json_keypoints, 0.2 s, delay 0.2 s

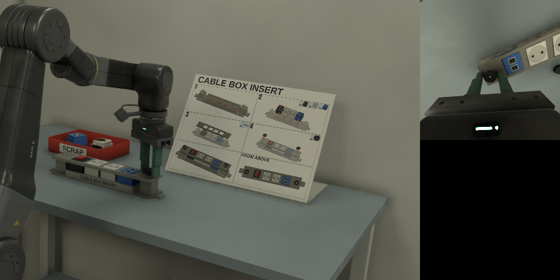R 464 281 916, 0 0 -100, -33 95 0, 35. Base. Camera 30 -1039 1352, 40 89 -24, 92 -39 8
{"arm": {"points": [463.4, 281.0, 1035.9, 473.0, 255.2, 915.9, 455.0, 307.2, 915.9]}, "base": [0.0, 0.0, 0.000]}

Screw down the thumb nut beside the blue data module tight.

{"arm": {"points": [463.4, 281.1, 1035.6, 467.4, 271.8, 915.7, 460.6, 290.6, 915.6]}, "base": [-0.2, 0.0, 0.000]}
